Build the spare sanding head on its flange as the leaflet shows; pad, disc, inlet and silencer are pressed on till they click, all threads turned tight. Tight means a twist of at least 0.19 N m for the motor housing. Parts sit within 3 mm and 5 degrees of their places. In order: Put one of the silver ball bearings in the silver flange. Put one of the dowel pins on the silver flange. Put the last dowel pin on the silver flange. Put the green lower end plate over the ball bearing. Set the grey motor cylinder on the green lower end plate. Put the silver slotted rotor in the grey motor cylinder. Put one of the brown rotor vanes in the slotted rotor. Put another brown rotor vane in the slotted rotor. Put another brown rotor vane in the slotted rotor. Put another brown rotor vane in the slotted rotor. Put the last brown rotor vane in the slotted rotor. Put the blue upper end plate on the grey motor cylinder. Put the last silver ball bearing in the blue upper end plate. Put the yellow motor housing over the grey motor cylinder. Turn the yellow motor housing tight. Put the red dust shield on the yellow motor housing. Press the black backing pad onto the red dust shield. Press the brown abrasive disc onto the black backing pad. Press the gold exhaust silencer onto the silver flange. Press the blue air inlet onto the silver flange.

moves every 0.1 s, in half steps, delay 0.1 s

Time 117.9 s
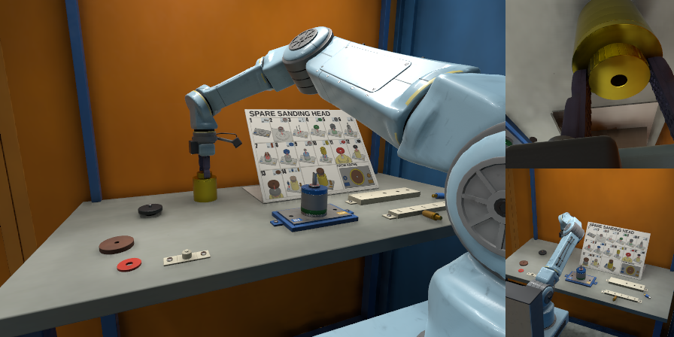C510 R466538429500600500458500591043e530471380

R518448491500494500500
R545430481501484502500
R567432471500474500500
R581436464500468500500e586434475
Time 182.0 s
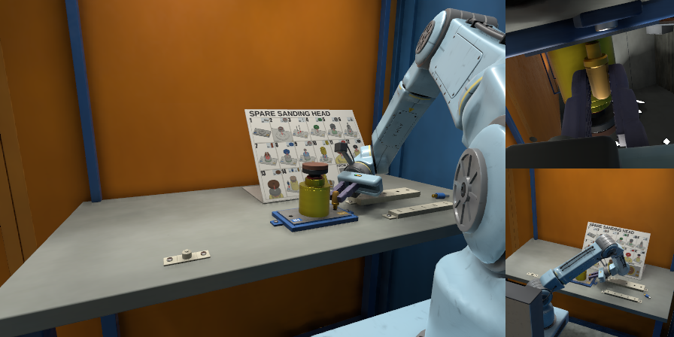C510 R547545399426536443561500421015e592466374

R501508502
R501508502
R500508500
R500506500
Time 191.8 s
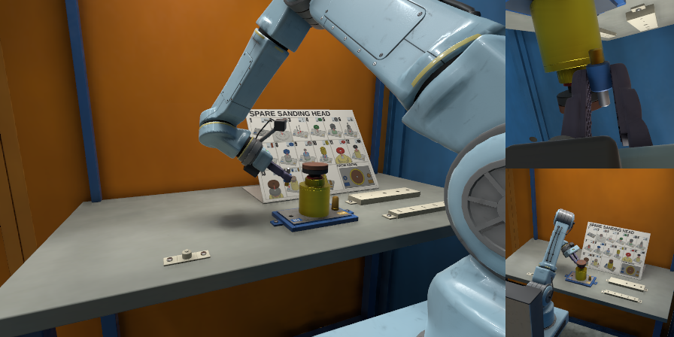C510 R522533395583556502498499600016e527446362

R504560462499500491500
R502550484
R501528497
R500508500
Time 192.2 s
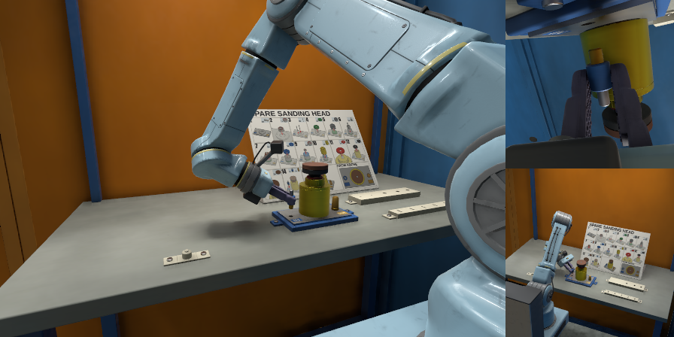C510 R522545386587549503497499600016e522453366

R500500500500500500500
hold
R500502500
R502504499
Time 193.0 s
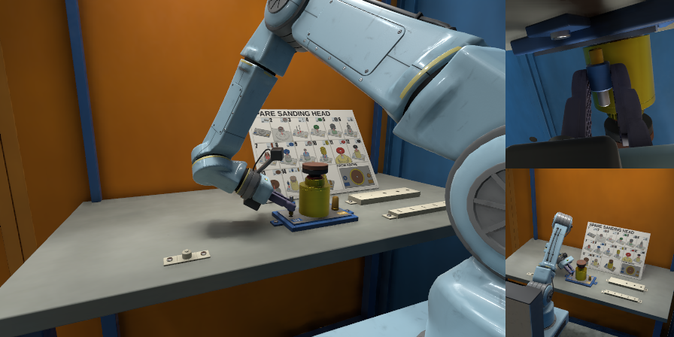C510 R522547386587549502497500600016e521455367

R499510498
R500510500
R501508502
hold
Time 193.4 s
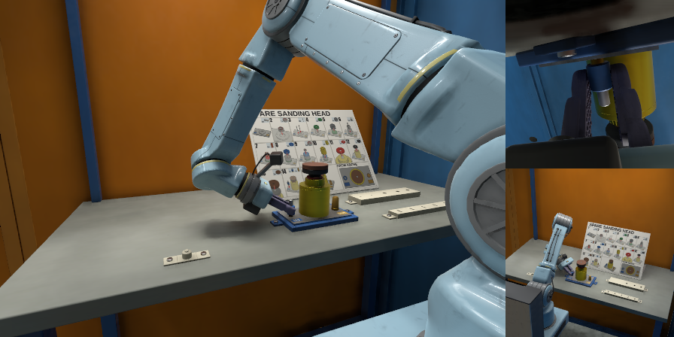C510 R522549385587549502497500600016e520457368

hold
R500500500
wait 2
R500504500e504506507
R503508501
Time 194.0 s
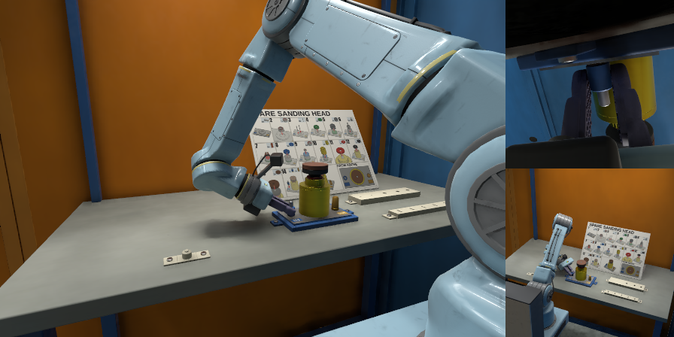C510 R522550385587549502497500600016e520457368

R503510501
R503514501
hold
hold
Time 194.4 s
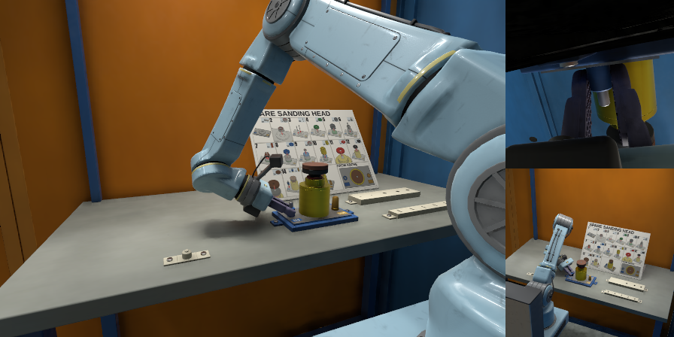C510 R522550385588548503497500600016e520458369

R503506501
R500500500
R500498500
hold
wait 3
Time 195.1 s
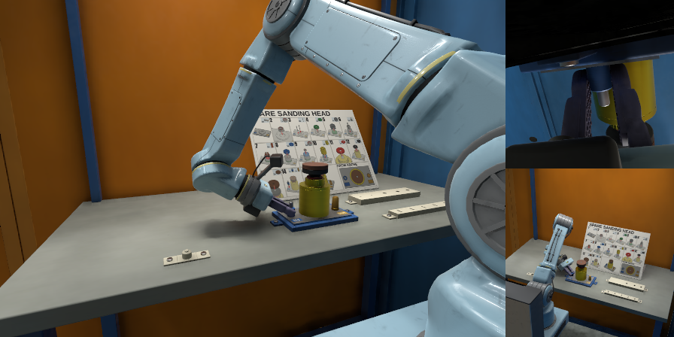C510 R522550385587549502497500600016e520458369

hold
R500500500500500500514
hold
hold
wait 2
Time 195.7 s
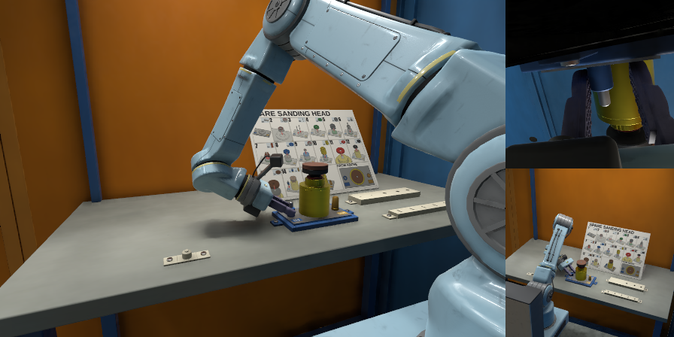C510 R522550385587549502497500600030e520458369

hold
R494498499
R476486499
R456470498
R453446494
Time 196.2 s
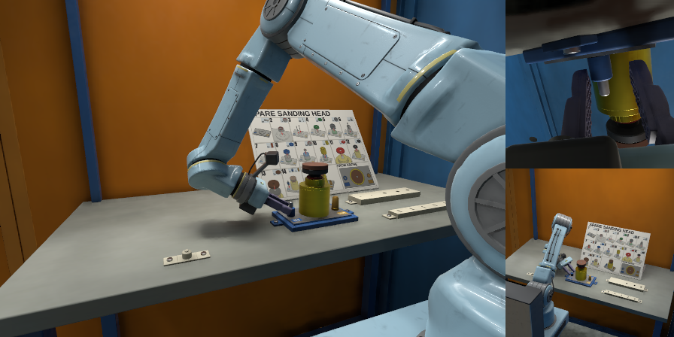C510 R518548385587549502497500600030e519457368

R461424492
R479410490e508444454
R493406490e520442454
R500420493
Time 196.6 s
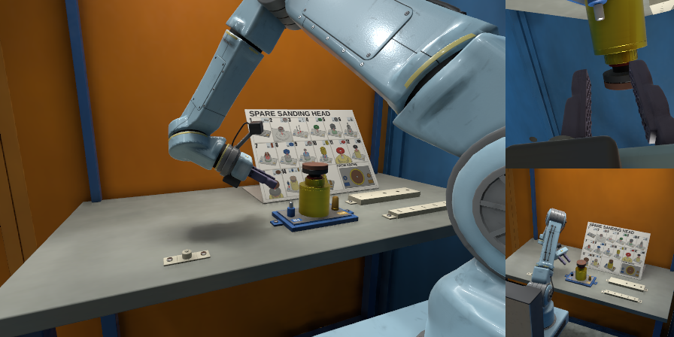C510 R511530383587549503497500600030e517448359

R495446496
R496474500
hold
R500500500
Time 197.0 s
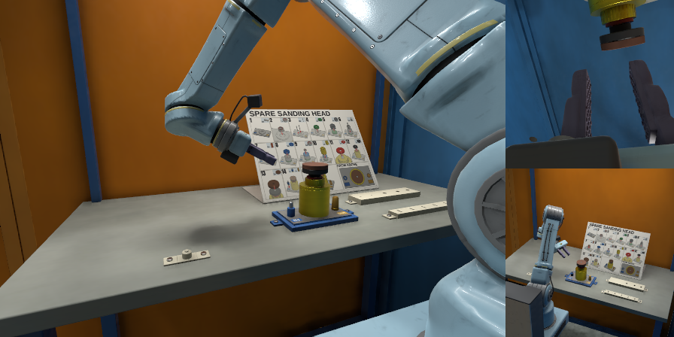C510 R511520382587549502497500600030e519440352

hold
hold
hold
hold
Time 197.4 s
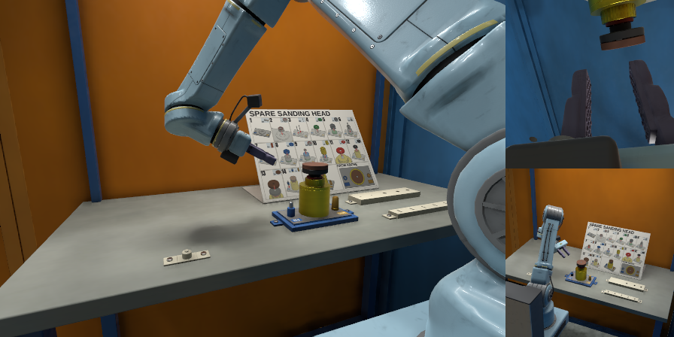C510 R511520382587549502497500600030e519440352

hold
hold
hold
hold
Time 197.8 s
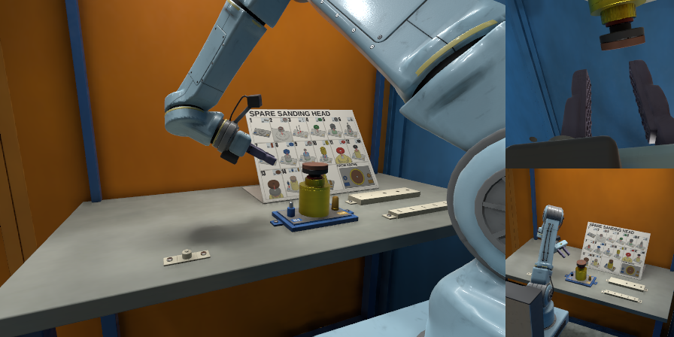C510 R511520382587549502497500600030e519440352

hold
hold
hold
hold
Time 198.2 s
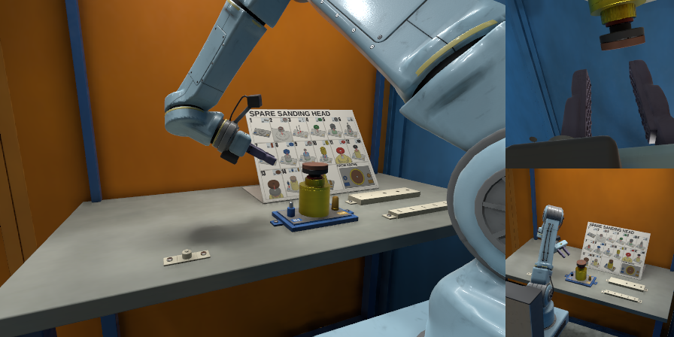C510 R511520382587549502497500600030e519440352

done
